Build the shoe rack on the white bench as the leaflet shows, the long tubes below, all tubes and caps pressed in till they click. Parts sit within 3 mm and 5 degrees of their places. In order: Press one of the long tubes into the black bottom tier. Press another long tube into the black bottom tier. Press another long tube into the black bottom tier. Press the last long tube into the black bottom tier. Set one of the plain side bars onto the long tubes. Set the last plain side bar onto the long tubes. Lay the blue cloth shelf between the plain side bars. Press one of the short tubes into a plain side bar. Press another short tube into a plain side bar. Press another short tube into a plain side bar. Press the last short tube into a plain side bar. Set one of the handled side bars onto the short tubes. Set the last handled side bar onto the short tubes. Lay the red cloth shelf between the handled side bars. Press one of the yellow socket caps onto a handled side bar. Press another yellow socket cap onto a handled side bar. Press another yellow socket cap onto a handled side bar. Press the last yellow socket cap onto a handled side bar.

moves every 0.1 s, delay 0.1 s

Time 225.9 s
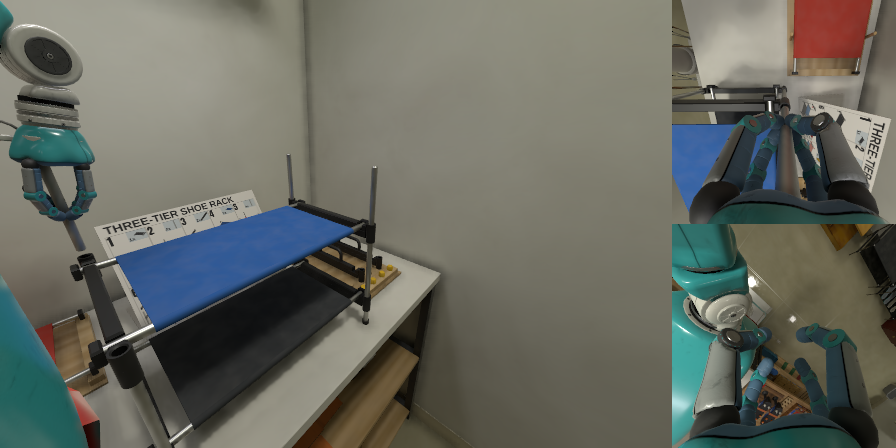C523 R532435148514598487432500427040t500473623i527500623m500527623r473500623e590409165 L397537345488598486401487496005t500511622i508500622m500491622r489500622e382440298 E543523

L500506499t499473477i471505476m498526480r534504468
L500506499t499473477i471505476m498526480r534504468
L500505500t499473477i471505476m498526480r535504468
L500504500t499473477i471505476m498526480r535504468
L500502500t499473477i471505476m498526480r535504468
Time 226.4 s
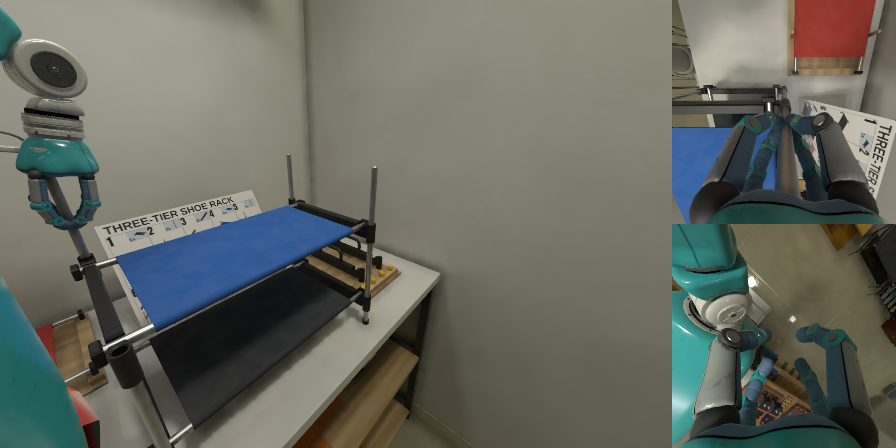C523 R532435148514598487432500427040t500473623i527500623m500527623r473500623e590409165 L397541345488598486401487496005t500511622i508500622m500491622r489500622e383441301 E543523

Lt499473477i471505476m498526480r535504468
Lt499473477i471505476m498525480r535504468
Lt499473477i471505477m498525481r535504469
Lt499473477i472505477m498525481r535504469
L500503500t499473477i471505477m498525481r535504469
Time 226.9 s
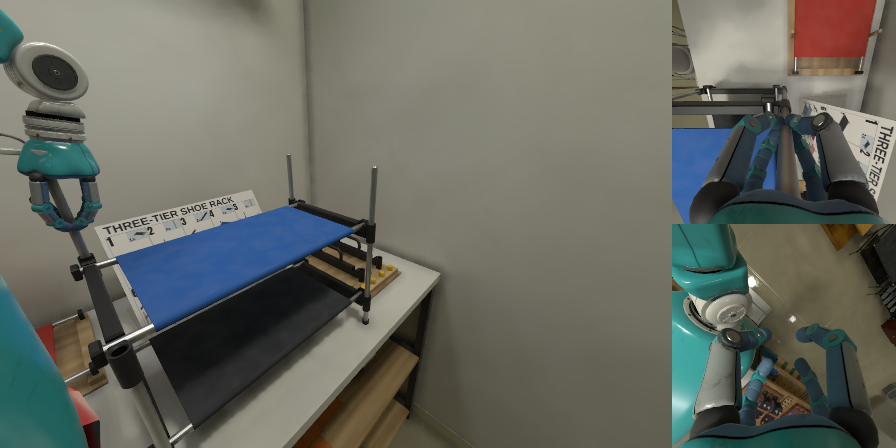C523 R532435148514598487432500427040t500473623i527500623m500527623r473500623e590409165 L397541345488598486401487496005t500511622i508500622m500491622r489500622e383441301 E543523

L500507500t499473477i472505477m498525481r535504469
L499510500t499473477i472505477m498525481r535504469
L499510500t499473477i472505477m498525481r535504469
L500510500t499473477i472505477m498525481r535504469
L500513499t499470473i468505471m498529476r537504463
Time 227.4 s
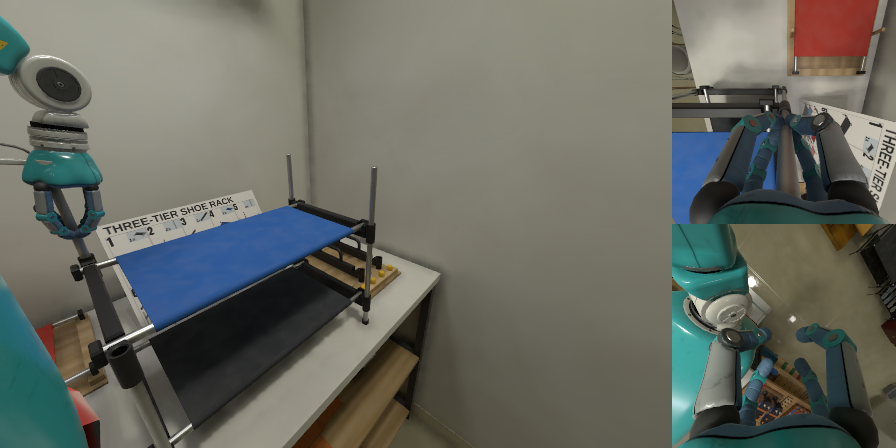C523 R532435148514598487432500427040t500473623i527500623m500527623r473500623e590409166 L397545345488598487401487495005t500511622i508500622m500491622r489500622e383442304 E543523

L500514499t500471475i463500459m500536461r539500460
Lt500469471i461500453m500538455r541500454
L499513500t500468471i461500453m500538455
Lt500468469i461500452m500538454r541500452
Lt500471475i463500461m500536462r538500461
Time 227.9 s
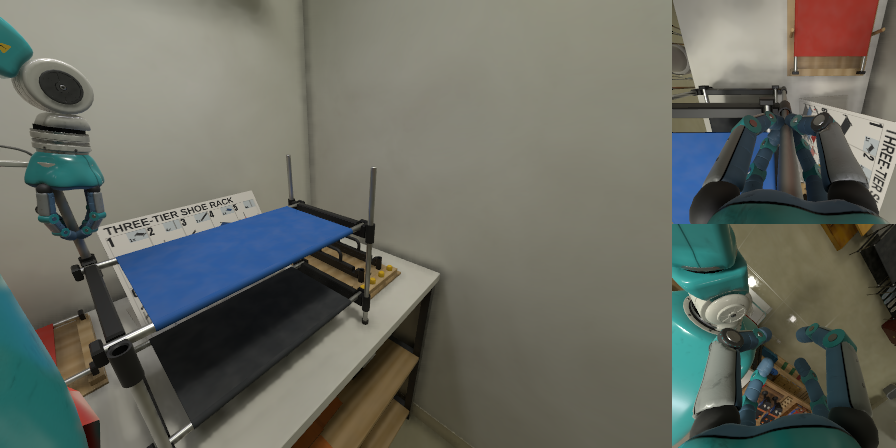C523 R532436148514598487432500427040t500473623i527500623m500527623r473500623e590409166 L397545345487598487401487495005t500511622i508500621m500492621r489500622e383443305 E543523

L499509500t500486491i481500487m500519487r520500487
L499503500t500501500i500500501m500499500r500500501
L499499500t500502500i502500500m500498500r499500500
L499495500t500502500i502500500m500498500r498500500
L499495499t500503500i503500499m500497500r497500499
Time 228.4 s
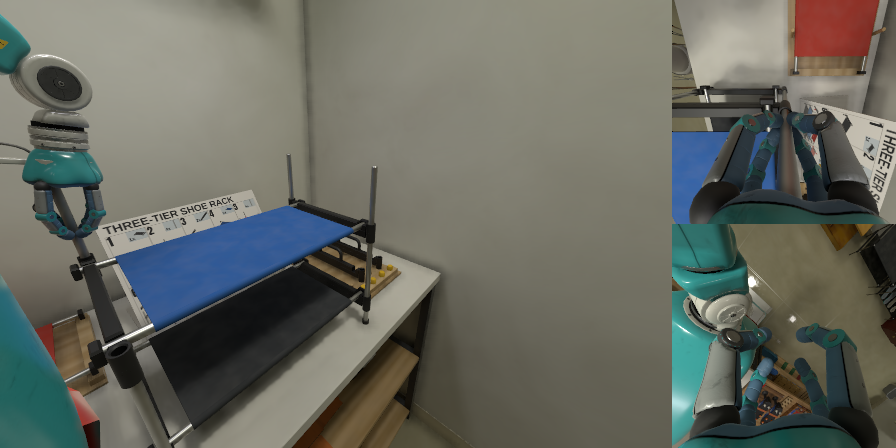C523 R532435148514598487432500427040t500473623i527500623m500527623r473500623e590409165 L397544345488598486401487496011t500514622i511500622m500489622r487500623e383442303 E543523

Lt500507500i509500500m500492501r494500500
Lt500505500i509500500m500491501r494500500
Lt500504501i507500501r495500501
L500498500m500496501
L500493500e497501496
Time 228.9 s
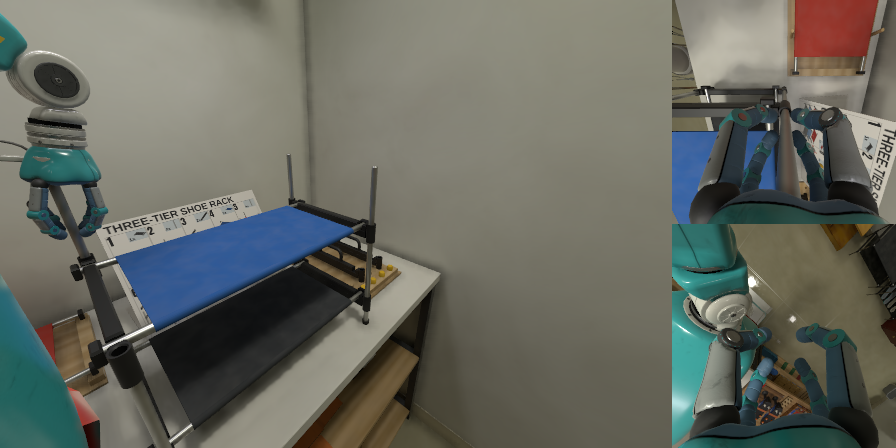C523 R532435148514598487432500427040t500473623i527500623m500527623r473500623e590409165 L397544345488598486401487496026t500520623i519500622m500481623r481500623e383442303 E543523

L500486500
L500476500
L500466500
L500457500
L499452501
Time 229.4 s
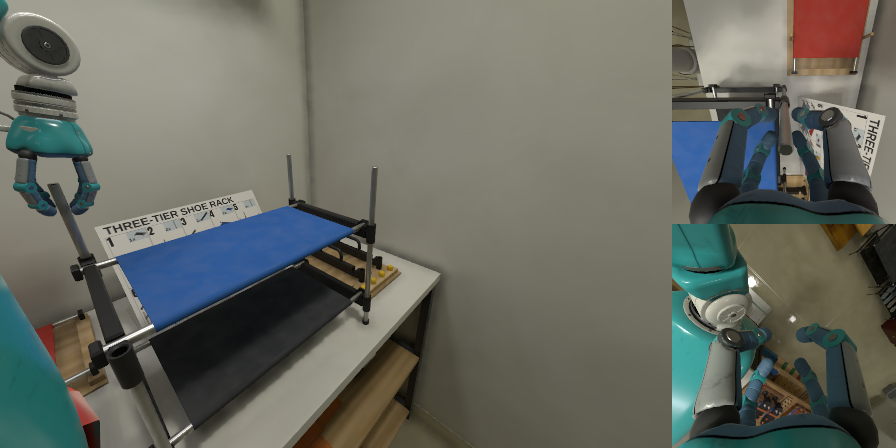C523 R532435148514598487432500427040t500473623i527500623m500527623r473500623e590409165 L397529345488598486401487496027t500521623i520500623m500480623r480500623e382438294 E543523

L493463508501500500500e498497487
L486481518
L478498529502500500500
L472508537504501500500
L473511535504501500500
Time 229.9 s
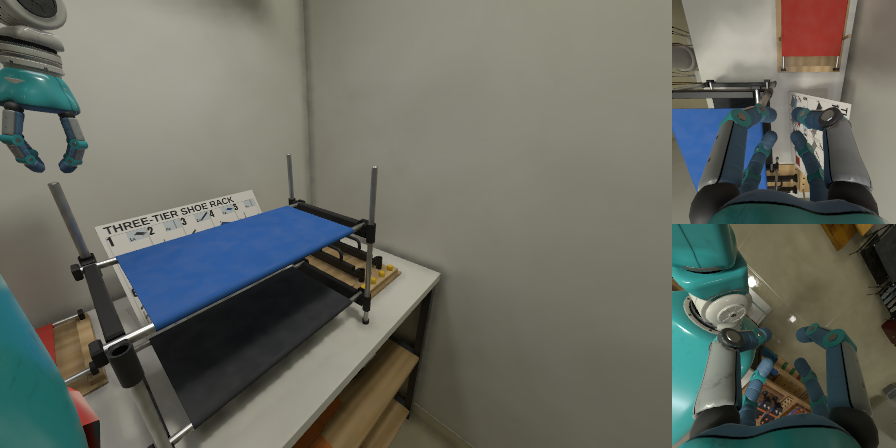C523 R532435148514598487432500427040t500473623i527500623m500527623r473500623e590409165 L390520354488599489401488495027t500521623i520500623m500480623r480500623e382438294 E543523

L478510527503500500500
L487506516
L496501506501500501500
hold
L500499499
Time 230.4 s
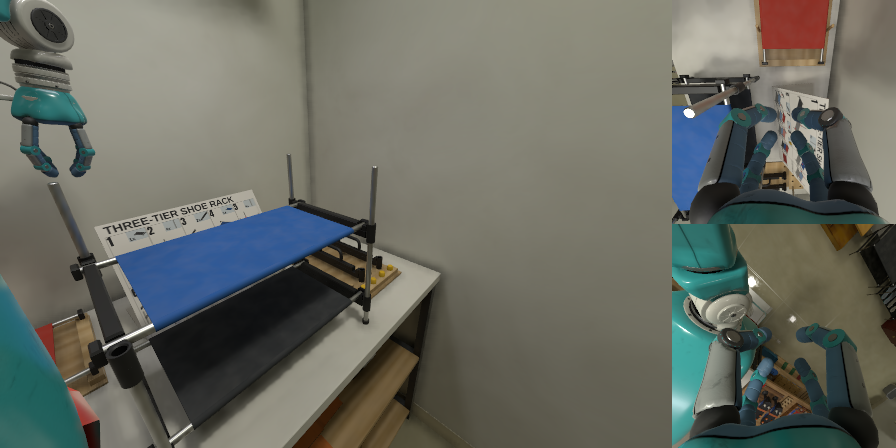C523 R532435148514598487432500427040t500473623i527500623m500527623r473500623e590409165 L382523365488599493401488496027t500521623i520500623m500480623r480500623e383442302 E543523

L500499499
B503500500
B508500500
B515500500
B522500500
